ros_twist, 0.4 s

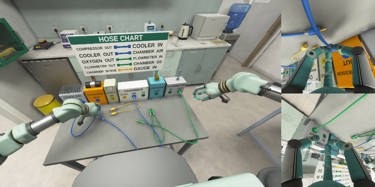R 497 -434 1027, 51 29 -81, -34 93 12, 18, tips 0 -34 146, 8 4 147, -7 4 147. L 561 213 909, 54 -21 -82, 19 97 -12, 6, tips 0 23 144, 5 -3 147, -5 -1 147. Base. Camera 106 -14 1485, 70 -11 -70, -15 -99 0

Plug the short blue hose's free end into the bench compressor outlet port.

right_twist: {linear: {x: 0.000, y: -0.001, z: 0.000}, angular: {x: 0.00, y: 0.00, z: 0.00}}
right_gripper: {position: 0.018}
right_thumb: {thumb_x: 0.000, thumb_y: 0.000, thumb_z: 0.000}
right_index: {index_x: 0.000, index_y: 0.000, index_z: 0.000}
right_middle: {middle_x: 0.000, middle_y: 0.000, middle_z: 0.000}
left_twist: {linear: {x: 0.050, y: 0.003, z: -0.007}, angular: {x: 0.00, y: 0.01, z: 0.29}}
left_gripper: {position: 0.036}
left_thumb: {thumb_x: 0.000, thumb_y: 0.000, thumb_z: 0.000}
left_index: {index_x: 0.000, index_y: 0.000, index_z: 0.000}
left_middle: {middle_x: 0.000, middle_y: 0.000, middle_z: 0.000}
cmd_vel: {linear: {x: 0.000, y: 0.000}, angular: {z: 0.000}}
